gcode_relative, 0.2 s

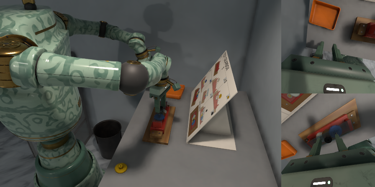R 504 -19 96, 0 0 -100, -63 -78 0, 45. L 509 240 130, 33 0 -94, -41 -90 -14, 28. Base. Camera 350 -767 623, 8 86 -51, 99 -12 -6

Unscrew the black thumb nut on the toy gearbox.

T1 G91 G1 X0.1 Y0.2 Z0.1 A-0.4 B0.1 C-23.7 S45.3
